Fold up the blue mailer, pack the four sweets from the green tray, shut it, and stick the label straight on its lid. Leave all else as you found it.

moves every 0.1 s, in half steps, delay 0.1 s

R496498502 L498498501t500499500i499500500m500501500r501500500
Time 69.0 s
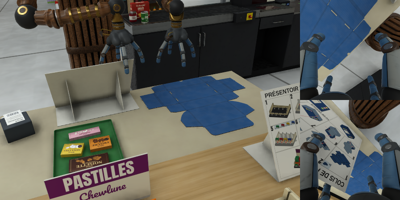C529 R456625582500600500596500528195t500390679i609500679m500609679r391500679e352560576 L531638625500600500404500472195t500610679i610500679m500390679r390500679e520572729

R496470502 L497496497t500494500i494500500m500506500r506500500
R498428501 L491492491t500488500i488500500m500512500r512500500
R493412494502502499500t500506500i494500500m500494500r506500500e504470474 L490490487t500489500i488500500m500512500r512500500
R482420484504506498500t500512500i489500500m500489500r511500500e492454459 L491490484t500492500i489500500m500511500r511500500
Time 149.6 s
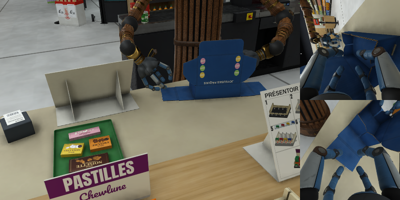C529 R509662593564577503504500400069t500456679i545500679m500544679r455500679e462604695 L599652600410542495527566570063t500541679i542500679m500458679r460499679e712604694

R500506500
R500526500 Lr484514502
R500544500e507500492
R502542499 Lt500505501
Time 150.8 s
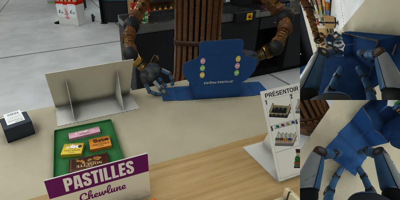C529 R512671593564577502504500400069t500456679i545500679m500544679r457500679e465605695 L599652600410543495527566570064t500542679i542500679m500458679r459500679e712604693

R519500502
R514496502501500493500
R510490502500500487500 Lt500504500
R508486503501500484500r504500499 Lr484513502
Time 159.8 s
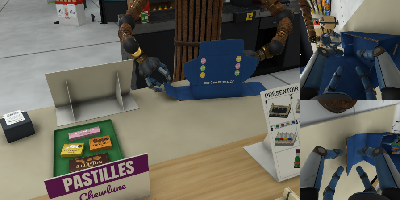C529 R510664597559581502560458432069t500455679i545500679m500544679r455500679e458603699 L599652600410542495527566570064t500542679i542500679m500458679r458500679e712605694

R536518501500500485500
R537492503500500491500 Lt500502500
R532470503499502494500e500502500
R529454502500500496500e494496501
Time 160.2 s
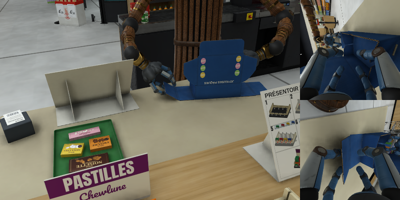C529 R518667597570572503554450432069t500455679i545500679m500544679r455500679e463607698 L599652600410542494527567570064t500542679i542500679m500458679r458500679e712604694

R531442501e494494496
R538436502e496494495
R546434503e499494494
R556434503r501500500e504494489 Lt500503501
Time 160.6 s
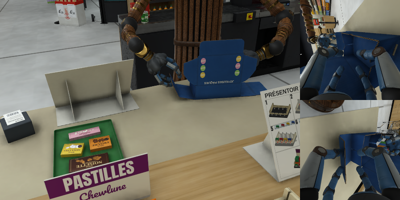C529 R526655597570571503553450432070t500455679i545500679m500544679r454500679e461606699 L599652600410542494527567570064t500541679i542500679m500458679r458500679e712605694

R567436502e508494483
R578446502e513496481
R585458503r502502499e519496478
R588474504500500504500r502502499
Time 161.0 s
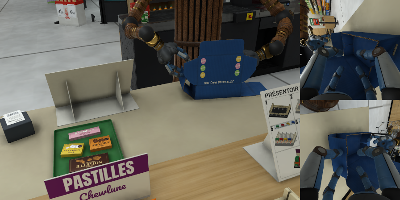C529 R541642598570571503553450432070t500455679i545500679m500544679r454499679e463605696 L599652600410542494527567570064t500542679i542500679m500458679r458500679e712605694

R586490505500500513500
R583508504498500521500r502501500
R579526504497500523500
R571540505499500527500e533482456
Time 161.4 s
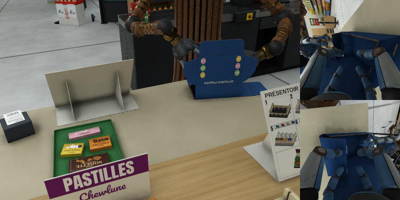C529 R560641599561580502559457432070t500455679i545500679m500544679r456500678e468603689 L599652600410542495527567570064t500542679i542500679m500458679r458500679e712605694

R562550505498500529500r499500500 Lr486515501
R547562503498500534500
R531568501498500534500
R516546501497500521500
